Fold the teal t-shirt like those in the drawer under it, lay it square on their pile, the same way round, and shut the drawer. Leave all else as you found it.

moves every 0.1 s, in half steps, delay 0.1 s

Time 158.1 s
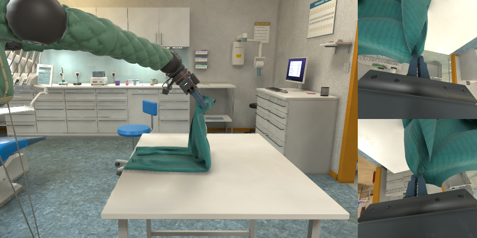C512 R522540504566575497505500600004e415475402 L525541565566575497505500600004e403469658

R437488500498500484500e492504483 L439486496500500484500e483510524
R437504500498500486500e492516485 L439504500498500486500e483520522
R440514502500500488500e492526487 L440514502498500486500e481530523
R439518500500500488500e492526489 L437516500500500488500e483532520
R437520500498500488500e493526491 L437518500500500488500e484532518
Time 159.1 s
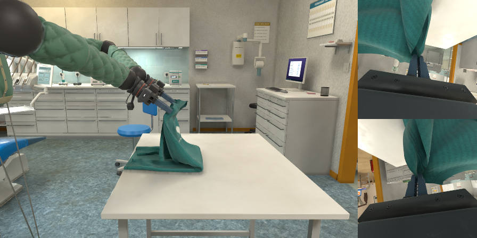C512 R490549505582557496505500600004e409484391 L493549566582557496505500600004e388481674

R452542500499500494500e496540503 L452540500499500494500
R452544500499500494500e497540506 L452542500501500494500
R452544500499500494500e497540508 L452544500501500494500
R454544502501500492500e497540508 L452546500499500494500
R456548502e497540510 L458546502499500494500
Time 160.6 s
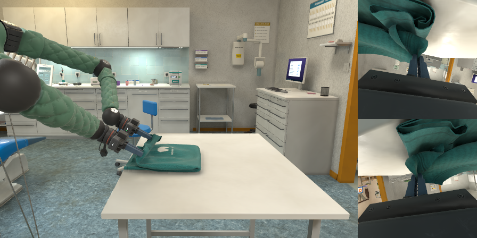C512 R463593507588547496505500600004e404514395 L466593567588547495505500600004e379509675

R492516497 L492516499
hold
hold
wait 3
R499498496 L499498496
hold
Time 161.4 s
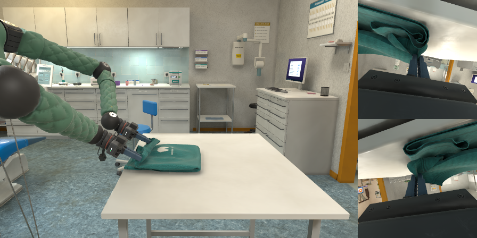C512 R462596507588547495505500600004e403515395 L465596567588547495505500600004e378511675

hold
hold
hold
hold
hold
L498496498
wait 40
R496498499499500494500 L496496499501500494500
R494498499498500488500 L494496499501500490500
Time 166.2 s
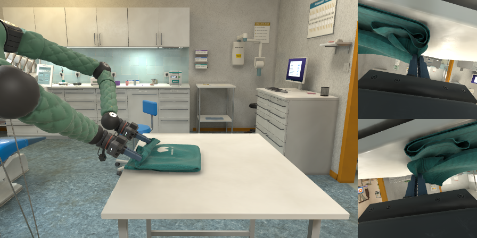C512 R462596506589546496505500600004e403516396 L465596567589545495505500600004e378512675

R490498499498500484500e502514514 L490498501500500484500
R488498500499500480500e502516516 L490496501499500480500
R488498500499500478500e500520516 L488498500499500478500
R488498500499500478500e498522516 L488496500499500478500
R488498500499500478500e498522518 L488496500499500478500
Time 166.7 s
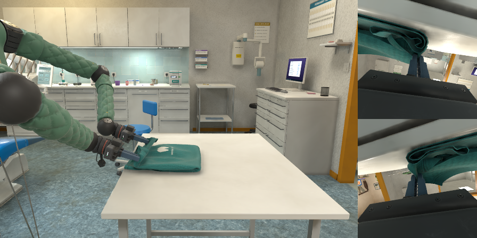C512 R460596507596529495505500600004e403520398 L463596568595529495505500600004e375518675

R488496498499502476500e500522518 L488496500499500476500
R488496498497502478500 L488498502499500476500
R488498498497500478500 L488498502499500478500e498524488
R488498500499500478500 L486496500499500478500e502520486
R488498500499500478500 L488496500499500478500
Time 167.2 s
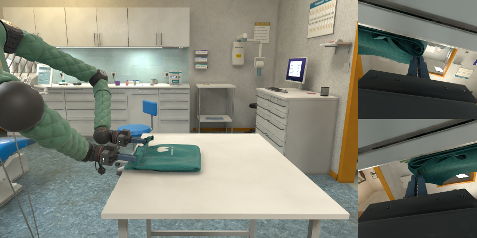C512 R457596507599508495506500600004e402525402 L460595568600509495505500600004e373524673

R488500498499500478500e485538512 L488498500499500478500
R488500498499500478500e476546503 L488498500499500478500
R487500496497500478500e481540507 L488498500499500478500
R488498498497500478500e479540507 L490498499499500478500
R488498498499500478500e472548504 L488500500499500478500
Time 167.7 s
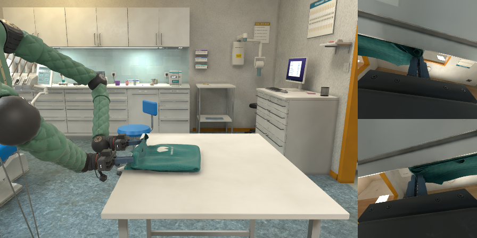C512 R454596507599488495506500600004e397535403 L457596569599488495505500600004e372530670

R488500498499500478500e468548502 L488500500499500478500
R490500497498500482500e472540502 L490498499500500482500
R492498497498500486500e480528503 L492496499498500488500
L496498501499500494500
hold
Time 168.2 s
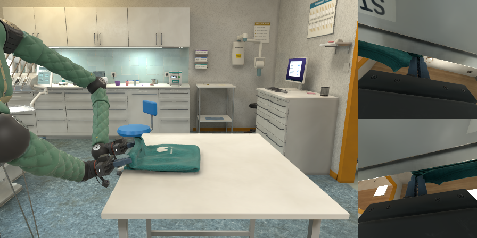C512 R452596506596474495506501600004e391544403 L455596569596474495506500600004e372534667

hold
hold
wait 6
R498498498502500500516 L498496498500500500516
hold
hold
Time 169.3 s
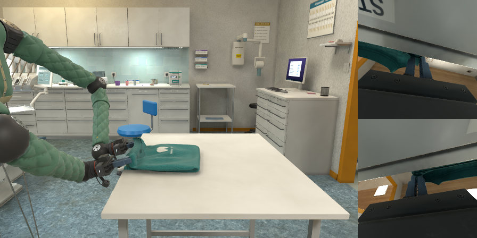C512 R452596506596474495506500600017e391544403 L455596569596474495506500600020e372534667

L498498498
R496498499 L496498499
R488498498e492510497 L488500500
R477500497e483518492 L478502499
R463506497500500502500 L466504501502498502500
